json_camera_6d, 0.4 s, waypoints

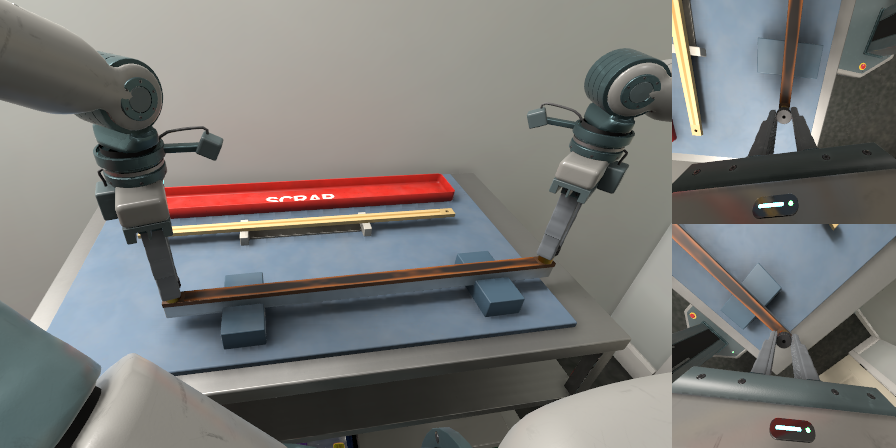R 351 35 634, -4 81 58, 68 -40 61, 26. L -231 80 536, -4 82 58, 41 54 -73, 26. Base. Camera 479, 3 -82 -58
{"right": {"position": [0.351, 0.035, 0.634], "rotation": [-0.731, -0.416, 0.540, 0.681, -0.404, 0.611], "gripper": 0.026}, "left": {"position": [-0.231, 0.080, 0.536], "rotation": [0.909, -0.210, 0.359, 0.414, 0.538, -0.734], "gripper": 0.026}, "base": [0.000, 0.000, 0.000]}

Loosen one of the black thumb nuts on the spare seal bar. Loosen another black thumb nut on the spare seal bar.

{"right": {"position": [0.351, 0.036, 0.634], "rotation": [-0.734, -0.414, 0.538, 0.678, -0.405, 0.613], "gripper": 0.041}, "left": {"position": [-0.231, 0.081, 0.536], "rotation": [0.905, -0.216, 0.367, 0.424, 0.534, -0.731], "gripper": 0.036}, "base": [0.000, 0.000, 0.000]}
